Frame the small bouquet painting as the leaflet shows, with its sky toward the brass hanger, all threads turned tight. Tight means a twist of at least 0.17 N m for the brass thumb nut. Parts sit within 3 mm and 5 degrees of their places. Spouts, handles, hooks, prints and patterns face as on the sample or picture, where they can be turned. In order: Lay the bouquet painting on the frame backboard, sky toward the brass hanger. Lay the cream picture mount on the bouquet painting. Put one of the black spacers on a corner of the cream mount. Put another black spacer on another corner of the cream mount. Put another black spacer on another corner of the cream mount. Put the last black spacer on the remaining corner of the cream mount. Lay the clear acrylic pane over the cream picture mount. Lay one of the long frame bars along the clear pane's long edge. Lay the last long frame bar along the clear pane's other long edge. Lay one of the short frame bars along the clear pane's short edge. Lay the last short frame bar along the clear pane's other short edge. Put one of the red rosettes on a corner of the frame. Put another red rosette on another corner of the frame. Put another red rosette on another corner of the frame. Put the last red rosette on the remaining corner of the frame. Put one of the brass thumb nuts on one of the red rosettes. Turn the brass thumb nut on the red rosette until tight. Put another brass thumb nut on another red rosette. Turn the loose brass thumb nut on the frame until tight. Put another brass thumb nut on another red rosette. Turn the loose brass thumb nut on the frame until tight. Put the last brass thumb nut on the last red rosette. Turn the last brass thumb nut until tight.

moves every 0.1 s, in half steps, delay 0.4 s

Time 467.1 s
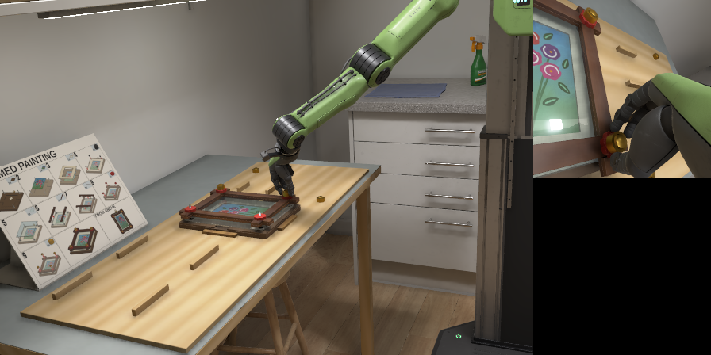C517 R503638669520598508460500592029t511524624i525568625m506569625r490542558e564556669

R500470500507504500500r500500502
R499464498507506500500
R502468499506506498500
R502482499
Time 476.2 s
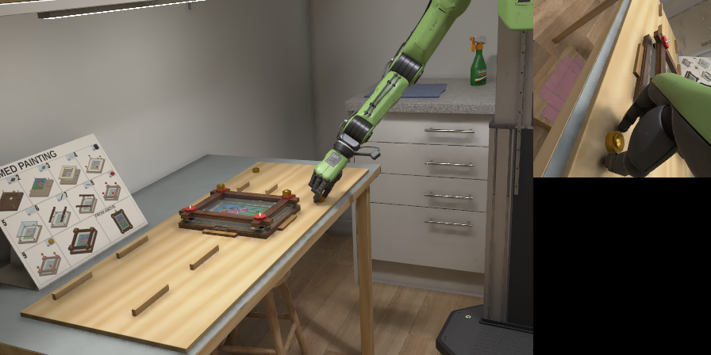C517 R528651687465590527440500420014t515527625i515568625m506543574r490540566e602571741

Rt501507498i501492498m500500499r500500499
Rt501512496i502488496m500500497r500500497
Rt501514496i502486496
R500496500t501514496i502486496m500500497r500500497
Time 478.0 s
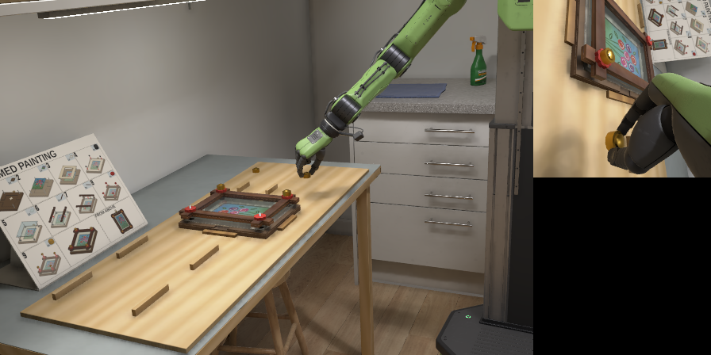C517 R518634699483590539409501459008t515531624i515564625m506544563r490542556e592563743

R500498503
hold
B501500500
B507500501
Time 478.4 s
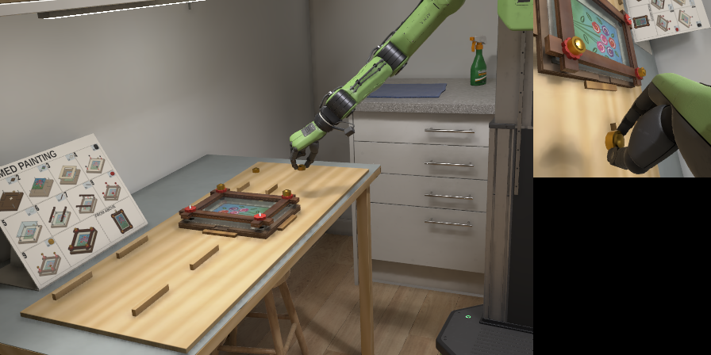C517 R516630701487590541404500471009t516531624i515564625m507545563r490543555e591562743

B517500502
B530500505
B541500507
B551501509
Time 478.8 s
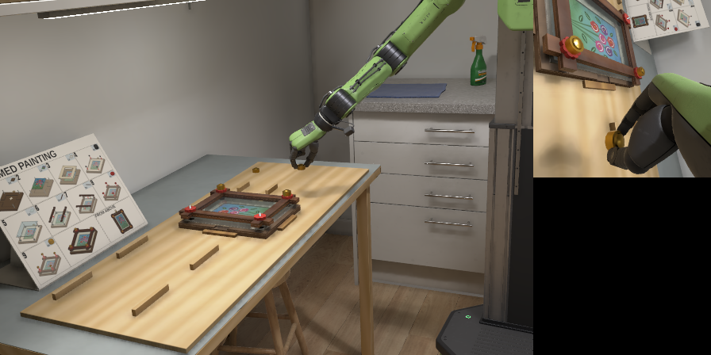C517 R515630702487590541404500470009t516531624i515564625m507545563r490543555e590562742

B558501509
B563501508
B564501507
B564501508
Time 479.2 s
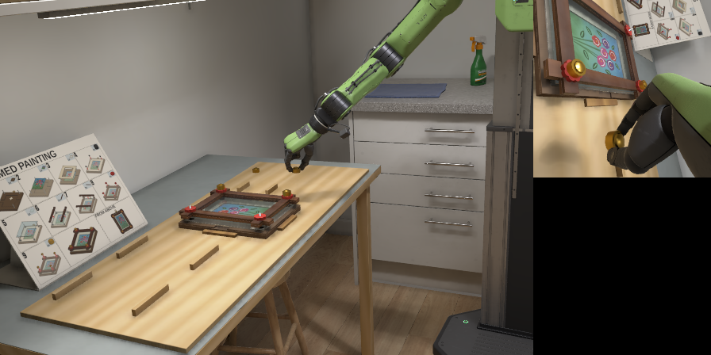C517 R509630688486590541405500469009t516531624i515564625m507545563r490543555e581562727

B560501507
B555500505
B547500504
B537500504
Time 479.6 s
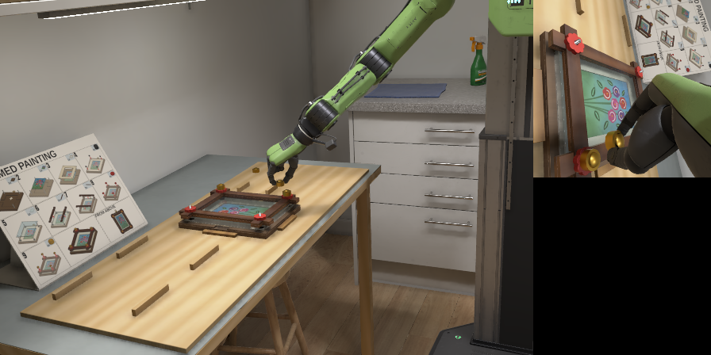C517 R496630659485590541406500467009t516531624i515564625m507545563r490543555e567562700

R502498503 B525500504
B513500502
hold
hold
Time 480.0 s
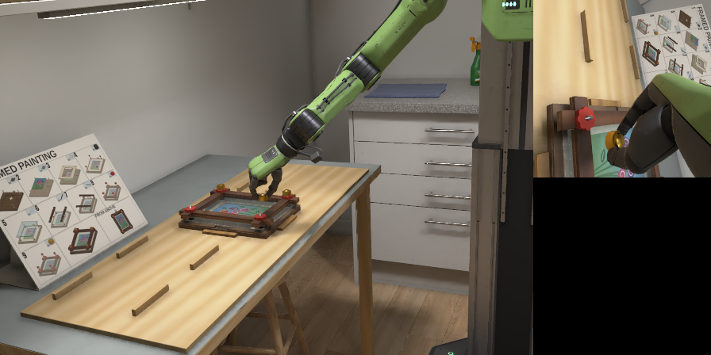C517 R485630635485590541406500465009t516531624i515564625m507545563r490543555e557562680

hold
hold
hold
R504508502500494500500
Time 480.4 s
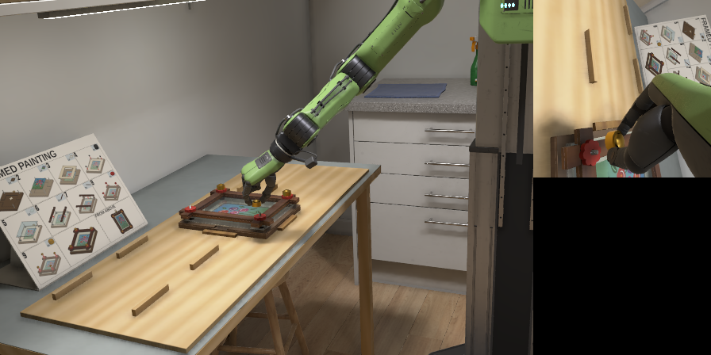C517 R483630630485590541406500465009t516531624i515564625m507545563r490543555e556562676

R509516508500488500500
R507516510500486500500
R504514505500486500500
Rt500514496
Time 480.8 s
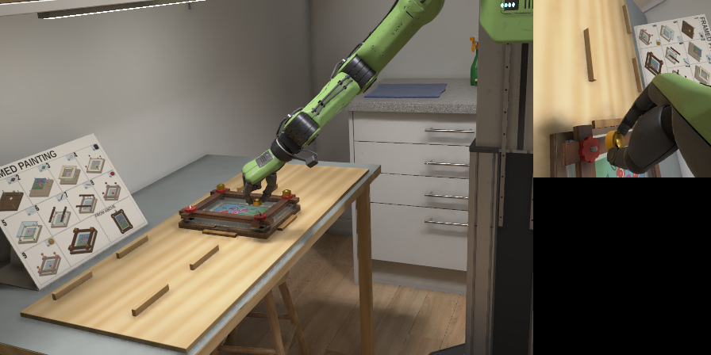C517 R483630630484590541407500464009t516531624i515564625m507545563r490543555e556562677

R500504497
hold
hold
R500502497500496500500
